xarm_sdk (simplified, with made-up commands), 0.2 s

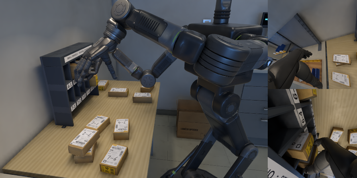R 606 -369 1100, 97 22 -3, -3 1 -100, 80, tips 14 -1 125, 23 94 126, 5 94 125, -10 43 56, -22 42 51. L 567 94 1203, 0 0 -100, -100 0 0, 96, tips 15 12 123, 21 -106 124, 4 -106 125, -13 -107 122, -28 -104 102. Base. Camera 641 686 1412, -30 -87 -40, -94 33 -3
right.set_servo_cartesian([605.7, -369.4, 1099.8, -91.8, 0.9, -77.1])
right.set_gripper_position(709)
right.move_thumb(14.4, -0.8, 124.6)
right.move_index(23.0, 94.5, 126.0)
right.move_middle(5.5, 94.3, 125.4)
right.move_ring(-10.0, 43.1, 55.8)
right.move_little(-22.0, 42.1, 50.5)
left.set_servo_cartesian([566.6, 93.6, 1202.5, 179.9, 0.1, -90.0])
left.set_gripper_position(850)
left.move_thumb(15.1, 12.0, 123.1)
left.move_index(21.1, -105.6, 124.2)
left.move_middle(4.0, -106.2, 125.3)
left.move_ring(-12.5, -106.9, 121.5)
left.move_little(-28.1, -104.4, 102.2)
base.move(0.0, 0.0, 0.0)

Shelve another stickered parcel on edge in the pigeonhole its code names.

right.set_servo_cartesian([601.5, -367.3, 1098.4, -91.9, 0.9, -77.1])
right.set_gripper_position(784)
right.move_thumb(14.4, -5.8, 124.6)
right.move_index(23.0, 100.5, 126.0)
right.move_middle(5.5, 101.3, 125.4)
right.move_ring(-10.0, 42.1, 56.8)
right.move_little(-22.0, 41.1, 51.5)
left.set_servo_cartesian([566.5, 93.8, 1202.6, 179.9, 0.1, -90.0])
base.move(0.0, 0.2, 0.0)
